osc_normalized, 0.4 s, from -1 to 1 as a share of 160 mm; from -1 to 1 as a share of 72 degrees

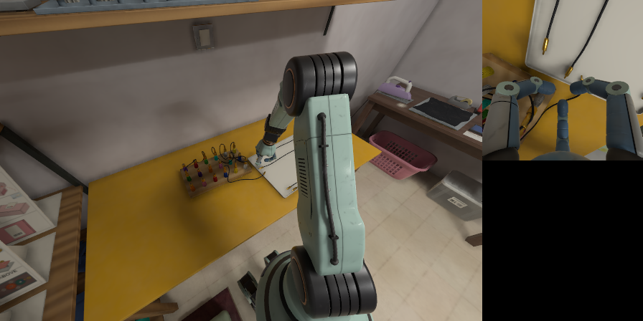R 440 -235 75, 15 4 -99, -98 13 -14, 26, tips 0 -21 132, 18 10 133, -18 11 133. Base. Head -34 49. Camera 38 165 713, 55 -37 -75, -56 -83 0

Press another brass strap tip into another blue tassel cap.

[-0.012, -0.017, -0.293, 0.046, 0.087, 0.009, 0.63, 0.000, 0.000, 0.000, 0.000, 0.000, 0.000, 0.000, 0.000, 0.000, 0.000, 0.000, 0.000, 0.000, 0.000]
